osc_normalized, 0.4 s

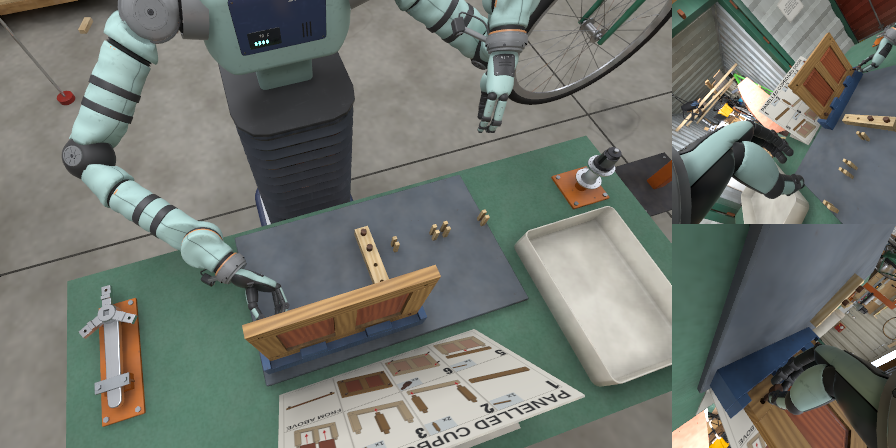R 606 -180 81, 99 -2 -16, -2 96 -26, 6, tips 13 30 105, 20 49 106, 5 49 105. L 417 298 284, 19 -7 -98, -92 34 -20, 26, tips 13 -20 105, 20 -59 106, 6 -58 105. Base. Camera 814 -98 832, -44 12 -89, 29 96 -2

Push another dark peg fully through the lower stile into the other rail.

[0.009, 0.005, 0.001, -0.005, -0.008, -0.001, 1.00, 0.000, 0.000, 0.000, 0.000, 0.000, 0.000, 0.000, 0.000, 0.000, 0.000, 0.000, 0.000, 0.000, 0.000, 0.000, 0.35, 0.000, 0.000, 0.000, 0.000, 0.000, 0.000, 0.000, 0.000, 0.000, 0.000, 0.000, 0.000]
